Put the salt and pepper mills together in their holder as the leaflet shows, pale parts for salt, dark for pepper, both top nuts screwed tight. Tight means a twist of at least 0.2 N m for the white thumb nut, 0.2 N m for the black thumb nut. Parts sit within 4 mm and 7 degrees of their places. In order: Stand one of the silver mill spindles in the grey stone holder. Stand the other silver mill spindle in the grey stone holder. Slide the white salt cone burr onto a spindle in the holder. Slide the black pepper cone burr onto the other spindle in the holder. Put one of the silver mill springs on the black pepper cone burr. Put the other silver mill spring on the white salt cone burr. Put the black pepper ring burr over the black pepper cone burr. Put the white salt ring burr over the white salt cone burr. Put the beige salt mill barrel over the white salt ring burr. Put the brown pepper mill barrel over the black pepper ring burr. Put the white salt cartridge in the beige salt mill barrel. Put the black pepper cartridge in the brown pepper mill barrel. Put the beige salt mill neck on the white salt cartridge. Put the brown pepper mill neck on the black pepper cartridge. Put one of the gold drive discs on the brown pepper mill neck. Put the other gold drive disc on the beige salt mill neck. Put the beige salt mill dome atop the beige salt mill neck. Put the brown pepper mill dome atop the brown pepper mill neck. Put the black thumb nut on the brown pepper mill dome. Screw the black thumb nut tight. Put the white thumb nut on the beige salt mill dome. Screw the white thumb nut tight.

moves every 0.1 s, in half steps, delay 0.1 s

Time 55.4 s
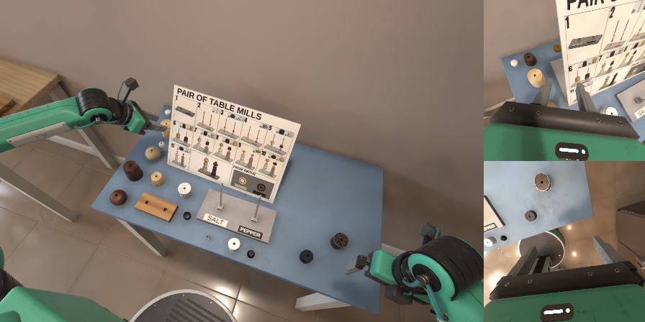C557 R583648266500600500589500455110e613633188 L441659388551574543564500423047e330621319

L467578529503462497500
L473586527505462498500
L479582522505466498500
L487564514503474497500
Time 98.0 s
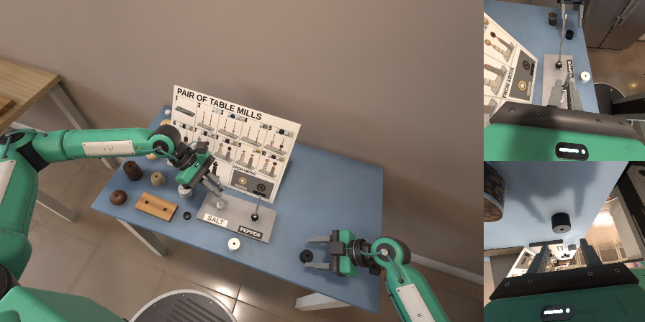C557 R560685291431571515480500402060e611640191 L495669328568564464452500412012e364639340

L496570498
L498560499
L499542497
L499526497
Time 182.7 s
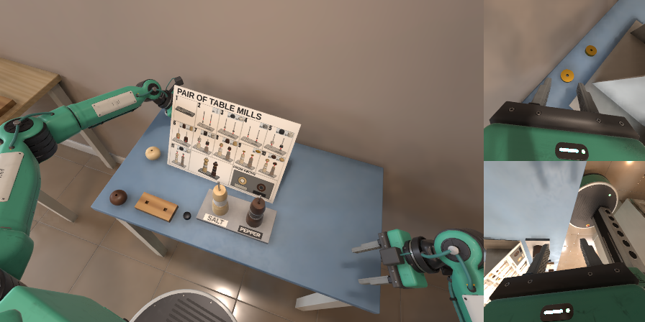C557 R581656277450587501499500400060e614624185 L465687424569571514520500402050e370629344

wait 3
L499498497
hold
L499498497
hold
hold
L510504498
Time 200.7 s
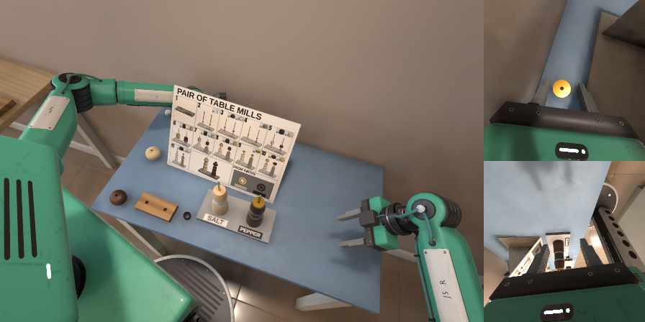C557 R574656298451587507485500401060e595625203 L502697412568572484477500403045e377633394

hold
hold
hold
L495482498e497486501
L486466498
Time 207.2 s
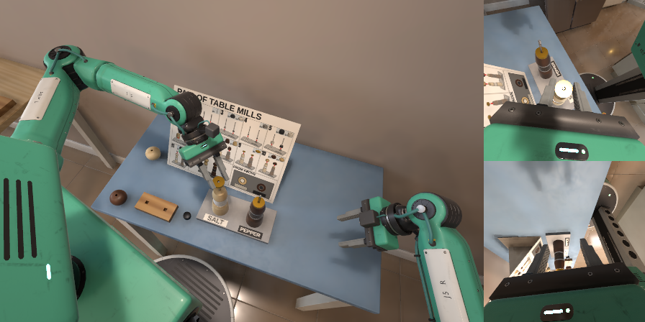C557 R574656298451587507485500401060e595625203 L494649327541572444420500440033e386613396

L498524499
L496538500
L496546500
L496538498
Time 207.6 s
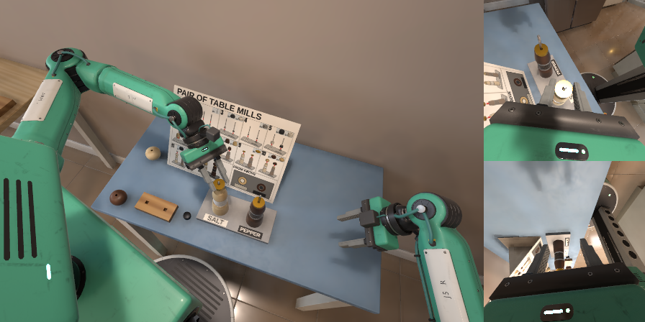C557 R574656298451587507485500401060e595625203 L494654327541572444420500440033e386616396

L498524499e500508500
Re501500507 L498512499
Le502496501
hold
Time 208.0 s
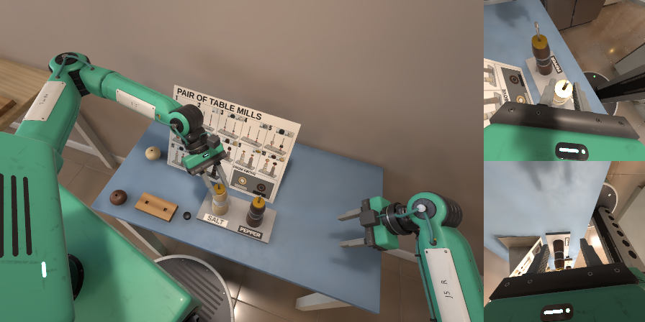C557 R574656298451587507485500401060e595624203 L494660327541572444420500440033e385618396

hold
hold
L496500498500500500516
hold
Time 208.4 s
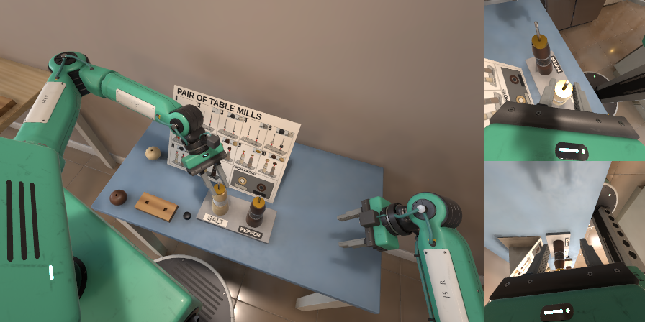C557 R574656298451587507485500401060e595626203 L494660327542572444420500440033e385618396

hold
hold
L497498501
L489496510
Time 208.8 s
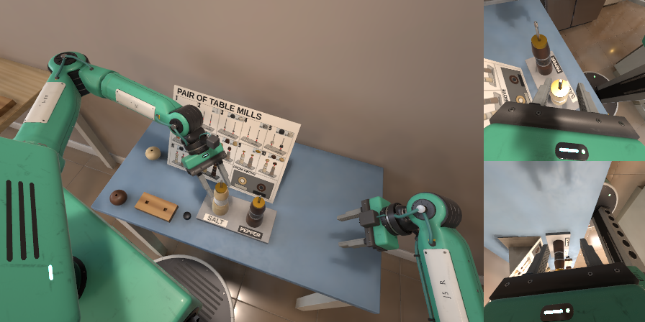C557 R574656298451587507485500401060e595626203 L494660327542572444420500440049e385618396

L479490523
L462484540502502501500
L448486553502504501528
L429504556504508502500
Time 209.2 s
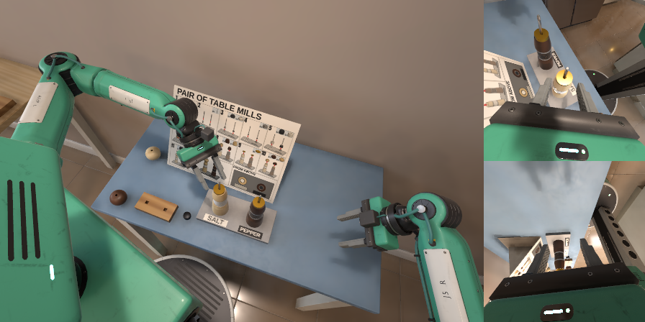C557 R574656298451587507485500401060e595626203 L489658333541572444419500441049e379618396

L414524549507514503500e421508480
L407536546508518506500e425506477
L406538544508518506500e424504475
L405538545508518506500
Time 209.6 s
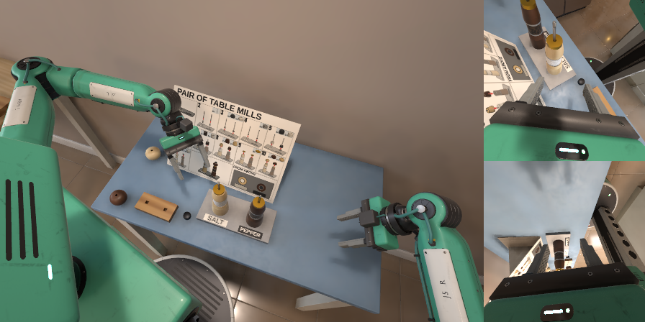C557 R574656298451587507485500401060e595626203 L472663344534575444414500449077e362619391

L405540545509518504500
L408538549509518504500
L408540549509518504500
L411538552511518505500
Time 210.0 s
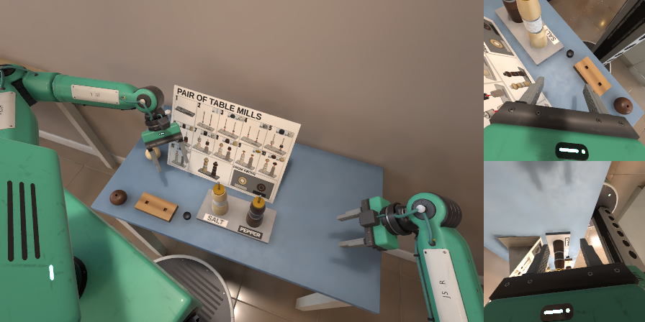C557 R574656298451587507485500401060e595626203 L453671354525579445408501460077e347621384

L412538555511518505500e450494469
L419538560509518504500
L424538567509518504500
L436536574509516504500
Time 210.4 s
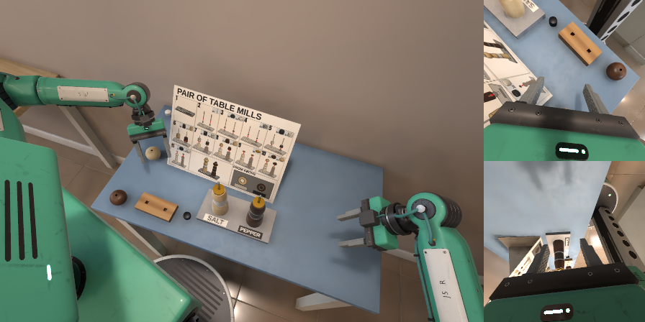C557 R574656298451587507485500401060e595626203 L435679366516583447404501472077e335621377

L451532575509514504500
L470522561507510503500
L488512543504508502500
L497504521
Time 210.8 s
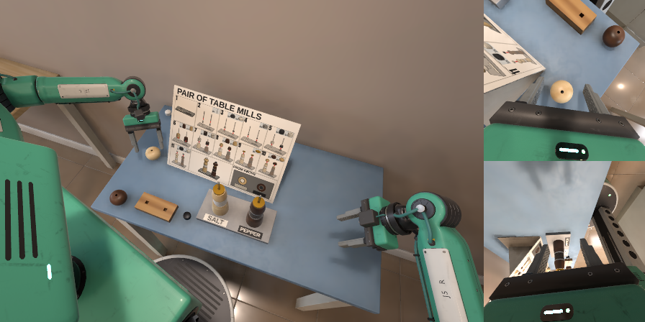C557 R574656298451587507485500401060e595626203 L426685380510586450402500481077e333621375

hold
hold
hold
L500498500
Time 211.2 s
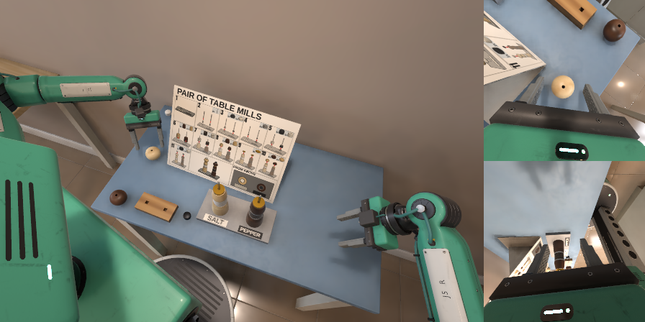C557 R574656298451587507485500401060e595626203 L426685382509586450402500482077e334622376

hold
L500506500
L499518497
L497534497
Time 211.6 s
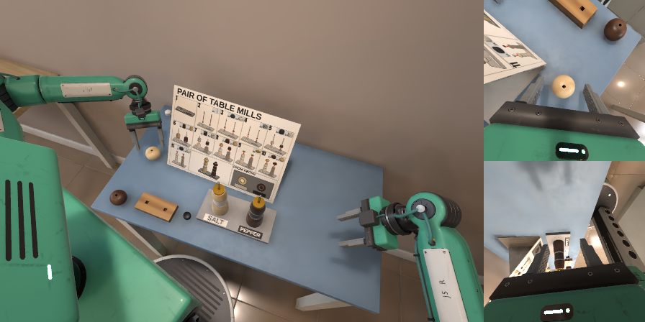C557 R574656298451587507485500401060e595626203 L426686382509586450402500482077e334622376

L496546498
L498548499
L498538499
L499522497
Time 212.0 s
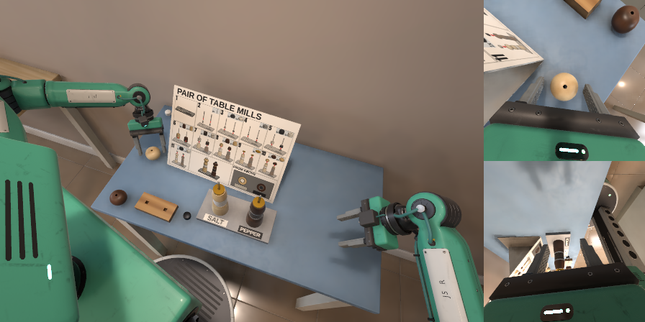C557 R574656298451587507485500401060e595626203 L426696382509586450402500482077e335624377

L498508499
Le505492504
hold
L501498498503500499462
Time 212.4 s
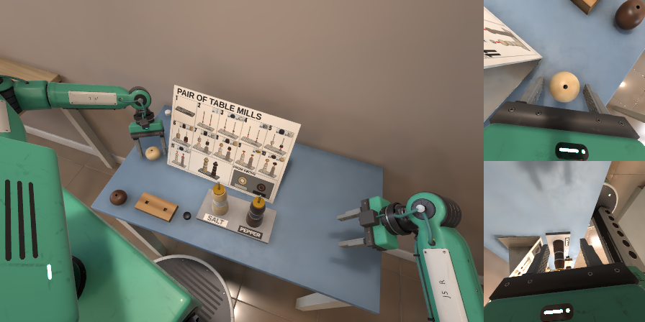C557 R574656298451587507485500401060e595626203 L426698382509586450402500482077e336625377

hold
hold
L498498499
hold
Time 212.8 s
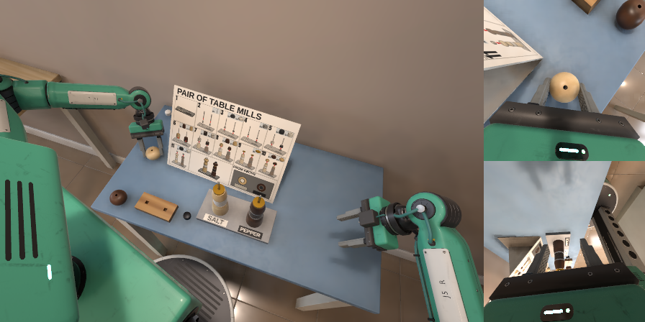C557 R574656298451587507485500401060e595626203 L426698382509587451402500482052e336624377

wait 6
L501498498
hold
hold
hold
L499484497
L501466494
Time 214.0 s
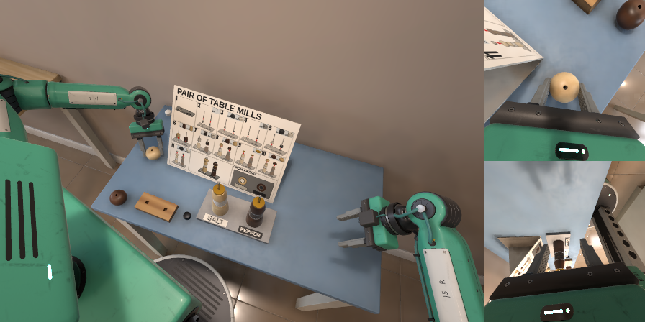C557 R574656298451587507485500401060e595626203 L426698382509587451402500482052e336624377

L508448477
L517438457
L529438434
L541442422
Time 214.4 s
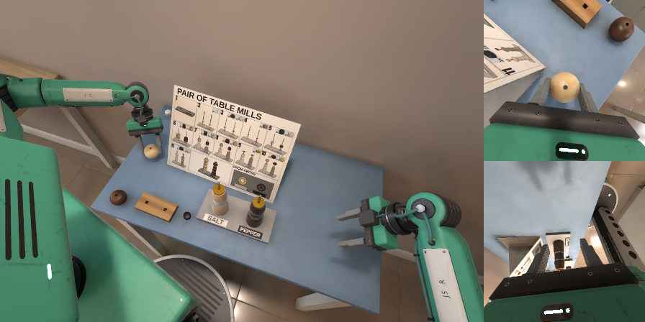C557 R574656298451587507485500401060e595626203 L428689377509587451402500482052e334622377

L551444424
L560442430
L567442438e562484538
L572442442
